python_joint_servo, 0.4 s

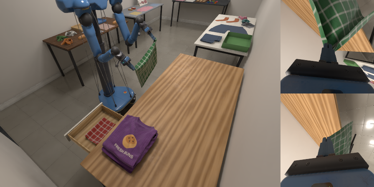R joints 7 3 123 18 -87 -85, 556 -202 1067, 64 24 -73, -77 19 -61, 2. L joints -7 16 137 -6 -105 39, 557 175 1208, 74 0 -67, -39 81 -43, 2. Torso joints 767. Base. Camera 1239 -1085 1798, -42 60 -68, 84 55 -4
right.servo_j([0.119, 0.061, 2.150, 0.318, -1.524, -1.479])
right.gripper.move(0.002)
left.servo_j([-0.130, 0.279, 2.388, -0.102, -1.831, 0.681])
left.gripper.move(0.002)
torso.move(0.767)
base.move(0.000, 0.000, 0.000)

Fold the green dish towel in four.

right.servo_j([0.026, 0.132, 2.243, 0.111, -1.657, -1.486])
right.gripper.move(0.000)
left.servo_j([-0.077, 0.248, 2.361, -0.054, -1.805, 0.445])
left.gripper.move(0.000)
